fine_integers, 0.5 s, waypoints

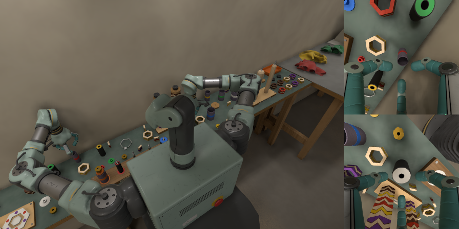R 439 -316 113, 0 0 -100, -16 99 0, 61, tips 0 -38 141, 34 19 140, -33 19 140. L 605 342 113, 0 0 -100, 51 86 0, 40, tips 0 28 133, 24 -14 133, -24 -14 133. Base. Camera -230 152 924, 64 -33 -69, -52 -85 -7
43933,-31612,11319,-2505,31306,-33,6102,0,-3836,14050,3366,1927,14019,-3321,1923,14016,60536,34183,11289,8304,30249,-9,4001,0,2829,13292,2431,-1381,13280,-2405,-1387,13257,0,0,0

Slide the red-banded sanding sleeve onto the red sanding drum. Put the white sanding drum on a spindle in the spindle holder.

43868,-31590,5577,-2523,31337,-28,6086,0,-3796,14036,3362,1914,14028,-3317,1910,14024,60627,34130,5271,8302,30253,-12,3968,0,2845,13295,2381,-1358,13272,-2442,-1350,13247,0,15,3
